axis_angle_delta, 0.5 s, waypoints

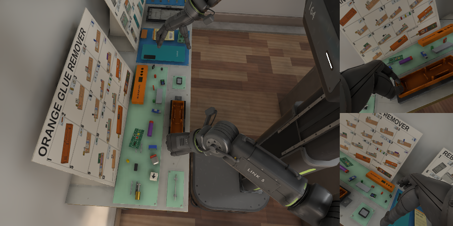R 375 -227 144, 0 21 -98, 100 0 0, 81, tips 13 -10 103, 18 89 104, 3 90 105, -11 90 102, -24 88 86. L 350 66 30, 4 -25 -97, -99 -13 0, 2, tips 13 -29 104, 14 -48 105, 5 -38 52, -9 -35 47, -18 -35 43. Base. Camera 369 298 687, 1 -45 -89, -100 -6 2

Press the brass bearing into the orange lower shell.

right position: 0.0 0.0 0.0; rotation: -0.88 0.48 0.01 0.1; thumb: 0.0 0.0 0.0; index: 0.0 0.0 0.0; middle: 0.0 0.0 0.0; ring: 0.0 0.0 0.0; little: 0.0 0.0 0.0
left position: 0.0 0.0 -0.7; rotation: 0.40 -0.91 -0.02 0.1; gripper: 0.0; thumb: 0.1 -0.9 -0.3; index: 0.1 1.0 -0.4; ring: 0.0 0.0 0.0; little: 0.0 0.0 0.0
base: 0.0 0.0 0.0
